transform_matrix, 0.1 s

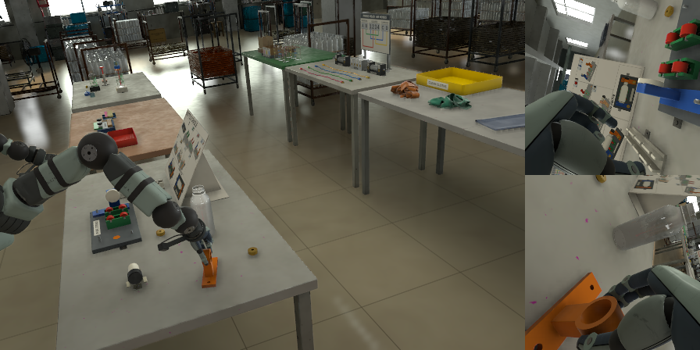R 391 -563 75, 14 -20 -97, 81 59 0, 40, tips 15 10 106, 18 62 106, 3 62 107, -8 34 56. L 524 155 173, 47 -5 -88, -43 86 -27, 30, tips 13 -10 105, 13 -68 105, 5 -36 62, -8 -34 55. Base. Camera -460 -1320 794, 78 49 -40, 50 -86 -10
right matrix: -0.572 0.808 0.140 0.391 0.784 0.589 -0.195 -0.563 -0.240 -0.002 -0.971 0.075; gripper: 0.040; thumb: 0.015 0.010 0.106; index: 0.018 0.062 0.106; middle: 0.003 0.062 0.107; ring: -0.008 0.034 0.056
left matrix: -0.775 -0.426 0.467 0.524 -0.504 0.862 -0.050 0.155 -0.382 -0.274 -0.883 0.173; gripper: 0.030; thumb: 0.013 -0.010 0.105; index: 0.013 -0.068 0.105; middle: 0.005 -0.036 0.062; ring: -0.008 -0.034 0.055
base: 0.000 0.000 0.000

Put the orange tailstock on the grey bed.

right gripper: 0.024; thumb: 0.015 0.029 0.103; index: 0.017 0.052 0.105; middle: 0.003 0.051 0.103; ring: -0.008 0.033 0.055
left matrix: -0.774 -0.426 0.468 0.524 -0.505 0.862 -0.050 0.155 -0.381 -0.275 -0.883 0.173; middle: 0.005 -0.037 0.061
